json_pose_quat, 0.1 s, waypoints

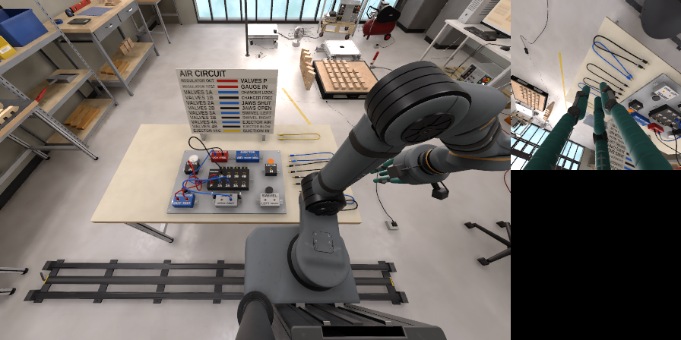R 327 -276 313, 37 -5 -93, -89 27 -37, 24. Base. Head 0 57. Camera 10 169 841, 54 0 -84, 0 -100 0
{"arm": {"position": [0.327, -0.276, 0.313], "rotation": [0.139, -0.589, 0.785, -0.133], "gripper": 0.024}, "base": [0.000, 0.000, 0.000], "head": [-0.002, 0.998]}

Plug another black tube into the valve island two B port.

{"arm": {"position": [0.352, -0.251, 0.305], "rotation": [0.126, -0.535, 0.834, -0.049]}}
